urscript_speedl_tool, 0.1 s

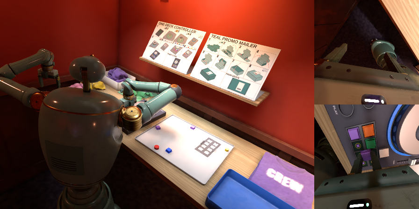R -119 734 1143, 1 100 1, 66 -1 75, 25. L -647 627 1217, -1 100 0, 98 1 -18, 110. Base. Camera 826, 5 49 87, 99 -11 0

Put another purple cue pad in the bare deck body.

speedl(in_tool([0.039, -0.049, 0.051, 0.00, 0.00, 0.00]), a=5) # right
rq_move(255) # right
speedl(in_tool([0.000, 0.000, 0.000, 0.00, 0.00, 0.00]), a=5) # left
rq_move(0) # left
set_base([0.000, 0.000, 0.00])
